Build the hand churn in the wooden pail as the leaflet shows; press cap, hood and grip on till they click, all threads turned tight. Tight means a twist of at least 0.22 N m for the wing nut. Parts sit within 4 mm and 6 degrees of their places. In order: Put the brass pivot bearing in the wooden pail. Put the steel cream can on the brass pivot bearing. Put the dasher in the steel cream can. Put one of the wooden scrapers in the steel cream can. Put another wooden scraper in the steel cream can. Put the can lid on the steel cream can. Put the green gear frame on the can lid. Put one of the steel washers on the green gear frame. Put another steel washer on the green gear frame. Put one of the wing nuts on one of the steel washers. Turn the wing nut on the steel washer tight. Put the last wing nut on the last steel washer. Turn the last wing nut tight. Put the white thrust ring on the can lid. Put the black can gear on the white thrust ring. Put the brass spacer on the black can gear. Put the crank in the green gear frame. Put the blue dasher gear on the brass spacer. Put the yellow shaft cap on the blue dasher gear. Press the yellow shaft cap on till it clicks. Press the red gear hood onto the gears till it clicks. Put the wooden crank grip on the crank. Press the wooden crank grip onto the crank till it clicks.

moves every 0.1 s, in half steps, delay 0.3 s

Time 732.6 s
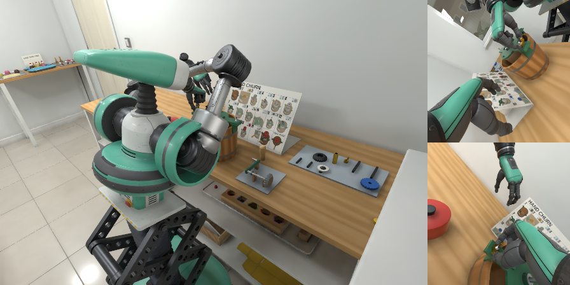C531 R466615521501600500544499590005t513534624i516561625m507545562r490543556l478541551e509545434 L478612573537593498449522583076t516499624i524407626m506408625r490460566l479461560e399588535

R502494499500474500500t500498500i500501500
R502476499498482501500t500498500i500502500
R502454499t500501500i500499500e505490485
R510426496500500500500t500496500i500503500
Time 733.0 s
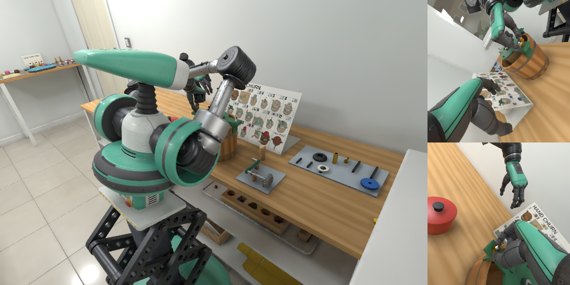C531 R466615520501600501531499595007t513533624i516563625m507545562r490543556l478541551e513546433 L478612573537593498449522583076t516499624i524407626m506408625r490460566l479461560e399588535

R525412494500504500500t500495500i500503500m500500501r500499501l500500501
R558418487500512500500t501495500m500499505r500498503l500499503
R593438482500518500500i499501500m500498507r500497505l501497504e531486452
R615462477500524500500t501498500i499501500m499498507r500498506l501498505e539492445
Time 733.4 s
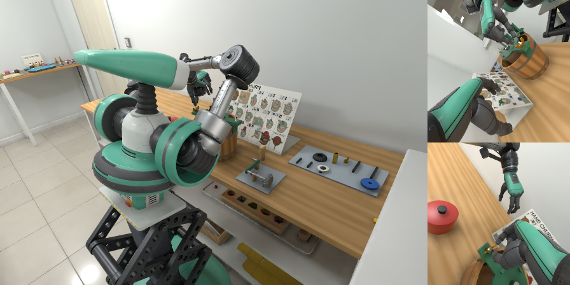C531 R468604520501600500526500597010t513530624i516565625m507545562r490543556l478541551e515545430 L478612573537593498449522583076t516499624i524407626m506408625r490460566l479461560e399588535

R626482470500528500500t501499500m499500506l500499503e541500446
R628504467499530498500m500500502l500500502e543508449
R628512467499534498500m500500502r500500502l500500502e538508452
R625518466500536500500m500500502r500500502l501500502e533510455
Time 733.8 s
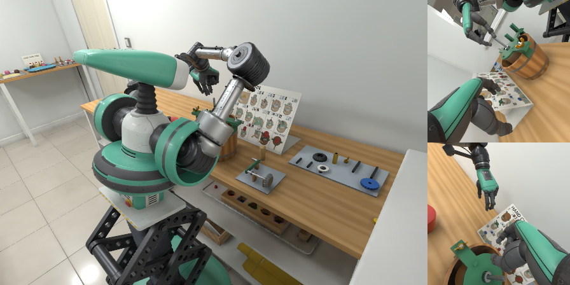C531 R487593517501600500539500592014t514526624i515568625m506543570r490540562l479539556e521543421 L478612573537593498449522583076t516499624i524407626m506408625r490460566l479461560e399588535

R625524466500538500500r500500502e529512460
R624528464499540498500m500501502r500500502l501500502e527514464 L500498500
R621530464499540498500l500500501e525514468
R620532462500542500500m500500501e522516472
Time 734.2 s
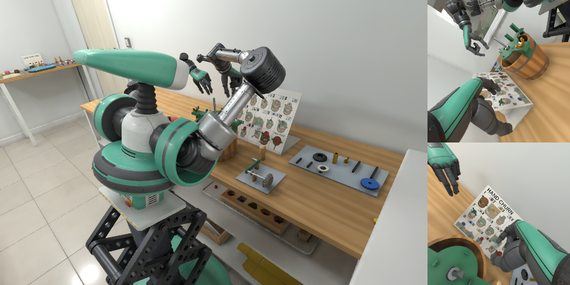C531 R513596510500600500560500580015t515526624i515568625m506543573r490540564l479539558e529545410 L478612573537593498449522583076t516499624i524407626m506408625r490460566l479461560e399588535

R621534459500544500500e520516476
R620536457499544498500e519518481
R618538459499544498500
R617540457499544498500e528538487
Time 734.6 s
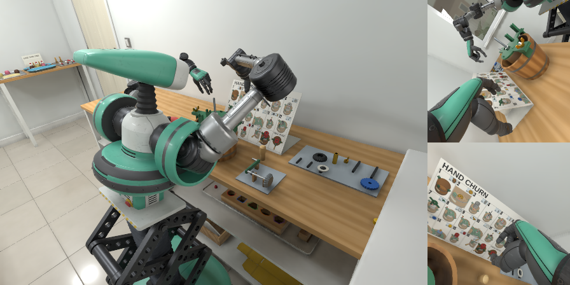C531 R535601503500600500578500563015t515526624i515568625m506544574r490540566l479539559e534548403 L478612573537593498449522583076t516499624i524407626m506408625r490460566l479461560e399588535

R616540455500544500500
R615542453500544500500
R615542453500544500500
R614544452499542498500e521542503
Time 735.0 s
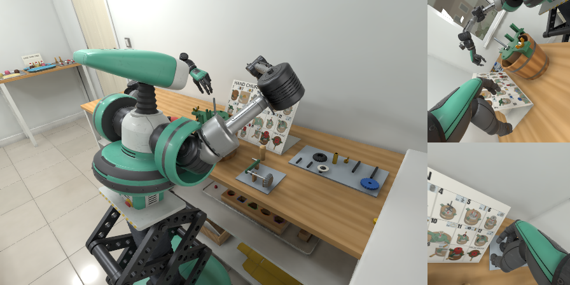C531 R562610494501600499595500533015t515526624i515568625m506543574r490540566l478539559e539553400 L478612573537593498449522583076t516499624i524407626m506408625r490460566l479461560e399588535

R613544450499540498500
R612548448500540500500
R611548447500538500500
R608550446499536498500
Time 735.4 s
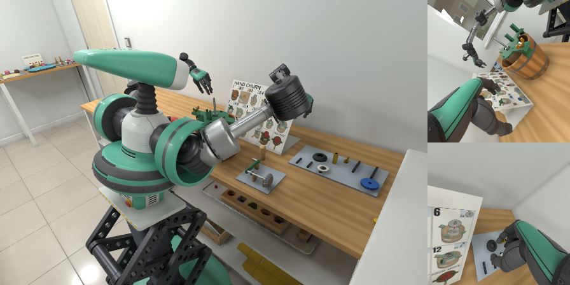C531 R585619484500600499600500503015t515526624i515568625m506543574r490540566l478539559e544561399 L478612573537593498449522583076t516499624i524407626m506408625r490460566l479461560e399588535

R607554444499534498500
R602560445501532497500
R597564444502528499500
R581572452502522499500
